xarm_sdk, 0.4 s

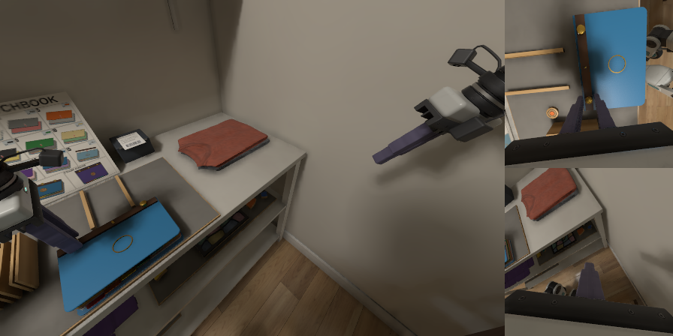R 457 -343 186, 31 33 -89, 10 -94 -31, 0. L 359 387 68, 1 0 -100, -72 -69 -1, 27. Base. Camera 154 -6 438, 75 -5 -66, -7 -100 0
right.set_servo_cartesian([457.3, -343.0, 186.0, -160.7, -18.8, -0.5])
right.set_gripper_position(0)
left.set_servo_cartesian([359.1, 386.9, 67.6, -179.6, -0.2, -46.4])
left.set_gripper_position(179)
base.move(0.0, 0.0, 0.0)

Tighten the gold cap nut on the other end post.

right.set_gripper_position(1)
left.set_servo_cartesian([359.1, 386.8, 67.6, -179.8, -0.1, 5.0])
base.move(-0.1, 0.0, 0.0)
